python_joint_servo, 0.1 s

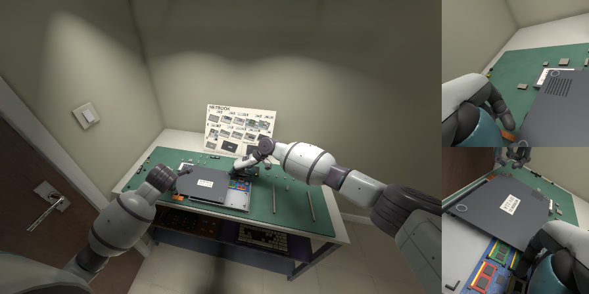R joints 73 26 -82 75 96 -57 -49, 680 30 23, -8 -4 -100, 2 100 -4, 12, tips 24 35 133, 27 79 135, 9 55 79. L joints 9 33 -10 124 0 -95 68, 533 356 59, 7 -4 -100, -67 -74 -1, 10, tips 24 -37 133, 26 -80 135, 9 -54 93. Torso joints 554. Base. Head 13 41. Camera 130 19 722, 74 17 -65, 22 -98 0
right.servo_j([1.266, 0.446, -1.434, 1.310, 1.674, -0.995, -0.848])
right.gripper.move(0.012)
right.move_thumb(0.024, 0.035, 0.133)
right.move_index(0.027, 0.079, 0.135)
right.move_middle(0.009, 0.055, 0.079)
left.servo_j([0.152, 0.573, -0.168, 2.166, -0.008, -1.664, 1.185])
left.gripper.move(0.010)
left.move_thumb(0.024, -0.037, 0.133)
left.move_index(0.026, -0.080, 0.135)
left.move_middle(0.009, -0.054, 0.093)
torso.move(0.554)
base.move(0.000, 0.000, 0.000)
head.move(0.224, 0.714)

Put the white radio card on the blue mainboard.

right.servo_j([1.263, 0.444, -1.435, 1.306, 1.673, -0.993, -0.852])
right.gripper.move(0.000)
right.move_thumb(0.025, 0.038, 0.132)
right.move_index(0.027, 0.075, 0.134)
left.servo_j([0.153, 0.573, -0.168, 2.165, -0.008, -1.663, 1.185])
left.move_thumb(0.024, -0.036, 0.134)
left.move_middle(0.008, -0.054, 0.092)
head.move(0.223, 0.714)
